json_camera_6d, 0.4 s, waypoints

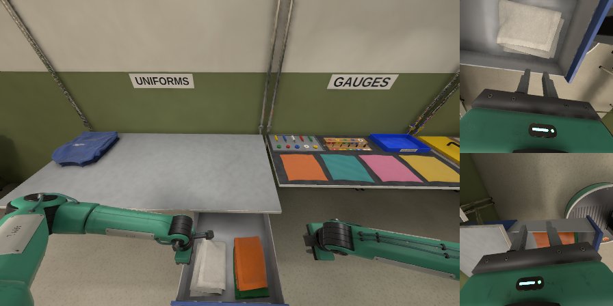R 313 363 614, 1 58 82, -2 82 -58, 41. L -162 419 622, 0 81 58, -2 58 -81, 26. Base. Head 0 40. Camera 1561, 0 -77 -64
{"right": {"position": [0.313, 0.363, 0.614], "rotation": [1.000, 0.009, -0.015, -0.016, 0.817, -0.576], "gripper": 0.041}, "left": {"position": [-0.162, 0.419, 0.622], "rotation": [1.000, 0.016, -0.014, -0.021, 0.582, -0.813], "gripper": 0.026}, "base": [0.000, 0.000, 0.000], "head": [0.001, 0.697]}

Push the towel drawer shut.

{"right": {"position": [0.312, 0.363, 0.614], "rotation": [1.000, 0.009, -0.016, -0.016, 0.814, -0.580], "gripper": 0.041}, "left": {"position": [-0.218, 0.368, 0.613], "rotation": [1.000, 0.018, -0.013, -0.021, 0.582, -0.813], "gripper": 0.035}, "base": [0.000, 0.000, 0.000], "head": [-0.004, 0.697]}
